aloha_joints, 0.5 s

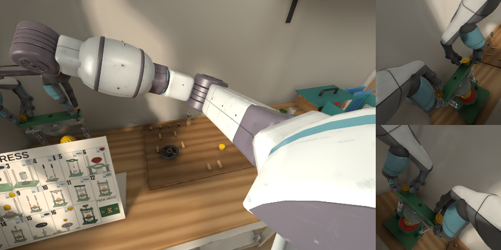R joints 93 39 -53 105 40 -103 67, 799 -192 294, 0 1 -100, 93 -38 0, 35, tips 16 31 152, 34 84 154, 8 89 155. L joints 99 14 -52 70 68 -78 -13, 885 -73 297, 0 2 -100, -54 84 1, 19, tips 19 -36 153, 34 -75 155, 9 -77 154. Torso joints 453. Base. Head -52 42. Camera 181 -66 638, 46 -59 -66, -79 -62 0
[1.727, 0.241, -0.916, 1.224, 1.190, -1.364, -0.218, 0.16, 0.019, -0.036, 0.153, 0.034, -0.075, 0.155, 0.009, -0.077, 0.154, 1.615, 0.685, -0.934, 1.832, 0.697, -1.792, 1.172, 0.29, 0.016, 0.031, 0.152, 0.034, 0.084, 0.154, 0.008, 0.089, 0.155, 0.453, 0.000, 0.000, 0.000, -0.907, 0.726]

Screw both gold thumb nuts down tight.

[1.724, 0.244, -0.920, 1.231, 1.186, -1.350, -0.202, 0.02, 0.026, -0.061, 0.146, 0.032, -0.063, 0.151, 0.008, -0.067, 0.150, 1.614, 0.685, -0.934, 1.831, 0.697, -1.790, 1.171, 0.30, 0.020, 0.030, 0.153, 0.034, 0.087, 0.155, 0.009, 0.087, 0.155, 0.454, 0.000, 0.000, 0.000, -0.907, 0.726]
